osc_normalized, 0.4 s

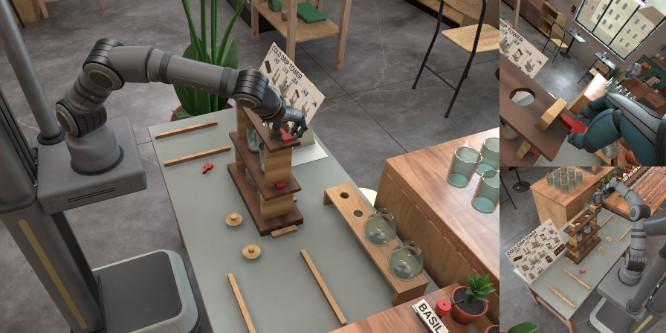R 526 -279 367, 0 16 -99, 100 1 0, 21, tips 13 23 104, 19 55 105, 3 56 105. Base. Camera 173 -1024 1011, 24 70 -67, 94 -34 -3

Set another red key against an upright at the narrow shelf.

[-0.002, -0.002, -0.054, 0.000, 0.000, 0.000, 0.86, 0.000, 0.000, 0.000, 0.000, 0.000, 0.000, 0.000, 0.000, 0.000, 0.000, 0.000, 0.000]
